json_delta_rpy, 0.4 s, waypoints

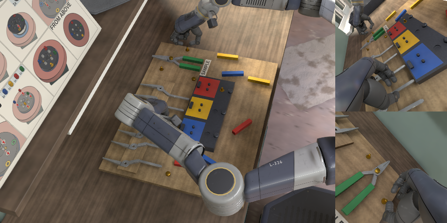R 629 -303 34, 0 0 -100, 96 27 0, 9, tips 17 29 107, 18 64 108, 7 43 74, -10 40 66, -21 39 60. L 593 83 55, -1 0 -100, 0 100 0, 18, tips 15 -30 124, 23 -63 125, 6 -63 125, -10 -41 66, -21 -39 59. Base. Camera 267 815 1094, 24 -59 -77, -95 -32 -5

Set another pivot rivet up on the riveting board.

{"right": {"position": {"x": -1.8, "y": -2.0, "z": -22.0}, "grip": 0.09, "thumb": {"thumb_x": 0.1, "thumb_y": -0.5, "thumb_z": -0.7}, "index": {"index_x": -0.3, "index_y": -0.4, "index_z": -0.1}, "middle": {"middle_x": 0.0, "middle_y": 0.1, "middle_z": 0.2}, "ring": {"ring_x": -0.1, "ring_y": 0.0, "ring_z": 0.1}, "little": {"little_x": -0.4, "little_y": 0.1, "little_z": -0.6}}, "left": {"position": {"x": 0.7, "y": 0.5, "z": -2.0}, "rotation": {"roll": 0.2, "pitch": -0.1, "yaw": 0.0}, "thumb": {"thumb_x": -0.1, "thumb_y": 0.0, "thumb_z": -0.2}, "index": {"index_x": 0.1, "index_y": -0.2, "index_z": 0.5}, "middle": {"middle_x": 0.0, "middle_y": -0.1, "middle_z": 0.4}, "ring": {"ring_x": 0.0, "ring_y": 0.0, "ring_z": 0.2}, "little": {"little_x": 0.7, "little_y": 0.5, "little_z": 0.0}}, "base": {"forward": 0.0, "left": 0.1, "turn_left": 0.0}}
